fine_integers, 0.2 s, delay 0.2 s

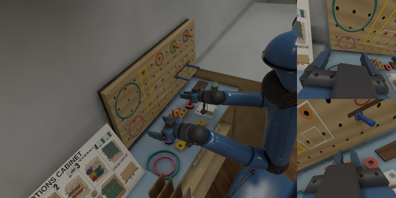R 581 -55 159, 94 -10 -31, -17 -96 -20, 25. L 507 303 276, 93 -10 -35, -10 -99 0, 94. Base. Camera 37 819 1016, 53 -56 -64, -80 -57 -17
58099,-5533,15891,-24627,3963,-17982,2509,50661,30336,27614,25249,-1306,17599,9400,0,0,0

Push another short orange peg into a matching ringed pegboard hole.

60478,-1506,12794,-29211,2858,-10779,2509,50686,30353,27608,25246,-1311,17597,9400,9,-1,1
